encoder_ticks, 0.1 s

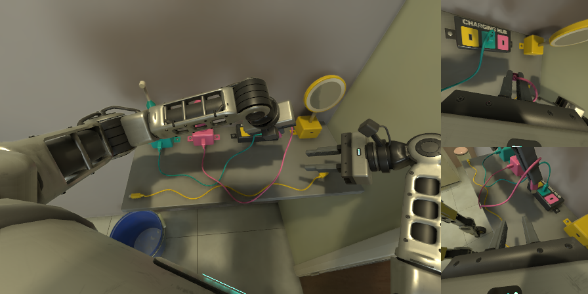R joints 19 9 -1 96 63 -100 100, 448 -99 104, 6 79 -61, 98 7 18, 32. L joints 49 23 -62 105 33 -75 86, 498 3 130, 52 -32 -79, 18 -87 47, 10. Torso joints 488. Base. Camera 110 26 514, 57 21 -79, 35 -94 0
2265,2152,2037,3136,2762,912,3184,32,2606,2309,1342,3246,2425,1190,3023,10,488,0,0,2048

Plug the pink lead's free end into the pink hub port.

2252,2178,2006,3182,2713,929,3145,28,2673,2240,1324,3154,2417,1085,3025,0,488,0,0,2048
